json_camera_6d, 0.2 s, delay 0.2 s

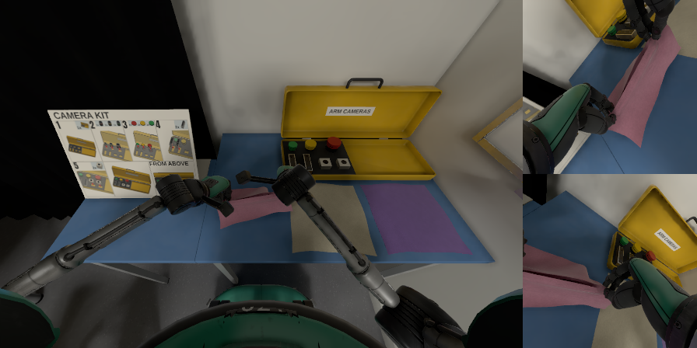R 62 56 540, 0 61 79, 18 -78 60, 0, tips 15 43 122, 23 56 125, 5 54 125, -10 43 56, -22 42 51. L -118 91 558, 1 63 78, -36 73 -58, 0, tips 15 -43 122, 21 -56 126, 4 -58 124, -12 -52 122, -27 -55 110. Base. Head 0 46. Camera 1315, 0 -62 -78
{"right": {"position": [0.062, 0.056, 0.540], "rotation": [-0.984, -0.142, 0.106, 0.178, -0.778, 0.603], "gripper": 0.000, "thumb": [0.015, 0.043, 0.122], "index": [0.023, 0.056, 0.125], "middle": [0.005, 0.054, 0.125], "ring": [-0.010, 0.043, 0.056], "little": [-0.022, 0.042, 0.051]}, "left": {"position": [-0.118, 0.091, 0.558], "rotation": [0.931, 0.280, -0.232, -0.364, 0.728, -0.581], "gripper": 0.000, "thumb": [0.015, -0.043, 0.122], "index": [0.021, -0.056, 0.126], "middle": [0.004, -0.058, 0.124], "ring": [-0.012, -0.052, 0.122], "little": [-0.027, -0.055, 0.110]}, "base": [0.000, 0.000, 0.000], "head": [0.000, 0.802]}

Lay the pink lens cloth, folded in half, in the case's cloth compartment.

{"right": {"position": [0.072, 0.037, 0.531], "rotation": [-0.984, -0.142, 0.107, 0.178, -0.778, 0.602], "gripper": 0.000, "thumb": [0.019, 0.064, 0.112], "index": [0.020, 0.042, 0.119], "middle": [0.005, 0.042, 0.119], "ring": [-0.010, 0.042, 0.056], "little": [-0.022, 0.042, 0.051]}, "left": {"position": [-0.115, 0.060, 0.541], "rotation": [0.911, 0.318, -0.262, -0.412, 0.712, -0.568], "gripper": 0.000, "thumb": [0.017, -0.054, 0.118], "index": [0.020, -0.043, 0.121], "middle": [0.005, -0.057, 0.123], "ring": [-0.012, -0.051, 0.122], "little": [-0.027, -0.053, 0.110]}, "base": [0.000, 0.000, 0.000], "head": [0.001, 0.801]}
